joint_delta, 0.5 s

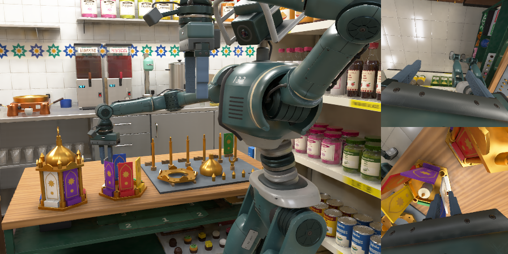R joints 70 51 -74 68 78 -85 -56, 542 -397 133, 0 -1 -100, 95 -31 0, 20. L joints 9 124 19 110 133 -102 28, 305 359 484, 0 0 -100, 0 -100 0, 110. Torso joints 441. Base. Camera 429 1016 538, -17 -97 -19, -99 17 -1

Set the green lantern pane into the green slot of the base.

R519508508514504473504500 L501499500500500500500500 B500500500
